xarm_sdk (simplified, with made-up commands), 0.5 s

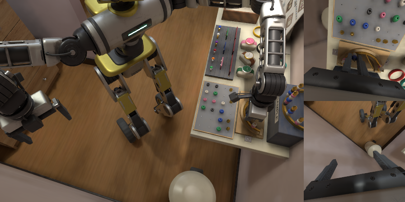R 252 -392 272, 0 0 -100, 0 100 0, 110. L 519 189 59, 0 0 -100, -63 78 0, 17. Base. Camera 627 -238 812, -43 20 -88, 56 82 -9
right.set_servo_cartesian([252.0, -391.9, 271.5, -180.0, 0.0, -180.0])
right.set_gripper_position(850)
left.set_servo_cartesian([518.7, 188.6, 59.3, 179.8, -0.2, -141.3])
left.set_gripper_position(131)
base.move(0.0, 0.0, 0.0)

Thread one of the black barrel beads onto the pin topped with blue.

right.set_servo_cartesian([251.9, -391.9, 271.6, -180.0, 0.0, -180.0])
left.set_servo_cartesian([518.2, 188.7, 58.8, 179.9, -0.1, -141.3])
left.set_gripper_position(247)
base.move(-0.3, 0.0, 0.0)
